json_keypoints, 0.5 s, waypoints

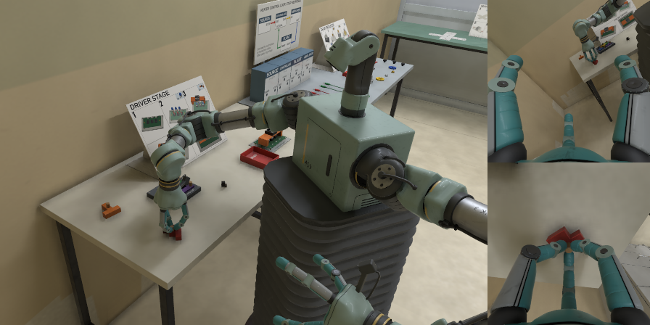R 468 -185 36, 0 0 -100, -24 97 0, 8, tips 0 -12 146, 10 6 146, -11 6 145. L 349 325 267, 42 -91 -7, -91 -42 -1, 142, tips 0 82 147, 71 -41 147, -71 -41 147. Base. Camera 671 782 849, -35 -78 -51, -92 38 4
{"right": {"points": [467.6, -184.4, 156.2, 471.0, -198.3, 36.2, 464.3, -170.9, 36.2], "thumb": [0.0, -12.2, 145.7], "index": [10.2, 6.0, 145.6], "middle": [-10.6, 6.3, 145.5]}, "left": {"points": [299.5, 434.0, 275.4, 275.7, 291.5, 266.3, 423.1, 359.0, 268.0], "thumb": [0.0, 82.0, 146.6], "index": [71.1, -41.1, 146.5], "middle": [-71.1, -41.0, 146.5]}, "base": [0.0, 0.0, 0.000]}

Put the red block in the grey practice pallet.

{"right": {"points": [466.1, -197.3, 199.5, 469.5, -207.1, 79.5, 462.6, -188.3, 79.5], "thumb": [0.0, -6.8, 143.5], "index": [3.7, 2.2, 142.5], "middle": [-4.0, 2.5, 142.4]}, "left": {"points": [299.6, 434.0, 275.4, 275.9, 291.4, 266.1, 423.3, 358.9, 268.1]}}
